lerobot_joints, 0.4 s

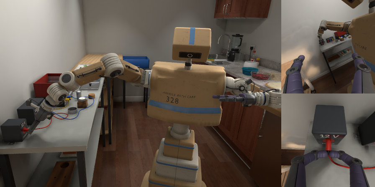R joints 122 8 125 73 20 23 -33, 483 -668 36, 19 -56 -80, -94 -34 1, 3, tips 0 -10 128, 0 10 130. L joints 16 66 18 144 -37 36 172, 257 154 215, 7 -99 -7, -96 -5 -27, 126, tips 0 75 146, 0 -74 147. Torso joints 379. Base. Camera 1151 4 525, -92 -22 -34, -24 97 3
{"right_j1.pos": 121.6, "right_j2.pos": 7.9, "right_j3.pos": 125.4, "right_j4.pos": 73.2, "right_j5.pos": 20.2, "right_j6.pos": 23.1, "right_j7.pos": -32.8, "right_grip.pos": 2, "right_thumb_x.pos": 0.0, "right_thumb_y.pos": -9.7, "right_thumb_z.pos": 128.5, "right_index_x.pos": 0.0, "right_index_y.pos": 9.6, "right_index_z.pos": 129.8, "left_j1.pos": 16.3, "left_j2.pos": 65.8, "left_j3.pos": 17.7, "left_j4.pos": 143.7, "left_j5.pos": -36.8, "left_j6.pos": 36.4, "left_j7.pos": 171.8, "left_grip.pos": 100, "left_thumb_x.pos": 0.0, "left_thumb_y.pos": 74.6, "left_thumb_z.pos": 146.0, "left_index_x.pos": 0.0, "left_index_y.pos": -74.1, "left_index_z.pos": 146.5, "t1.pos": 378.7, "forward.pos": 0.0, "left.pos": 0.0, "turn_left.pos": 0.0}

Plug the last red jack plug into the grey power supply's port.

{"right_j1.pos": 122.0, "right_j2.pos": 6.8, "right_j3.pos": 125.1, "right_j4.pos": 75.1, "right_j5.pos": 19.9, "right_j6.pos": 21.8, "right_j7.pos": -32.6, "right_grip.pos": 0, "right_thumb_x.pos": 0.0, "right_thumb_y.pos": -8.8, "right_thumb_z.pos": 126.7, "right_index_x.pos": 0.0, "right_index_y.pos": 2.3, "right_index_z.pos": 124.0, "left_j1.pos": 15.7, "left_j2.pos": 65.7, "left_j3.pos": 18.4, "left_j4.pos": 143.7, "left_j5.pos": -36.9, "left_j6.pos": 36.7, "left_j7.pos": 171.7, "left_grip.pos": 100, "left_thumb_x.pos": 0.0, "left_thumb_y.pos": 74.6, "left_thumb_z.pos": 146.0, "left_index_x.pos": 0.0, "left_index_y.pos": -74.1, "left_index_z.pos": 146.5, "t1.pos": 378.6, "forward.pos": 0.3, "left.pos": -0.5, "turn_left.pos": 0.0}
